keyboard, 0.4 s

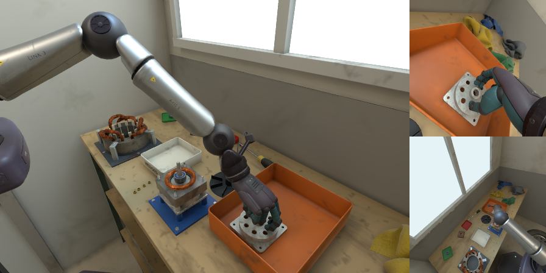R 115 496 404, 0 100 0, 77 0 -64, 43, tips 15 18 124, 24 75 125, 6 75 125, -10 41 61, -22 40 55. Base. Camera 1360, -3 51 86, 100 5 0

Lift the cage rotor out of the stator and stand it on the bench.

> r9 w1 x1 ring 0 0 3 little 1 -1 3
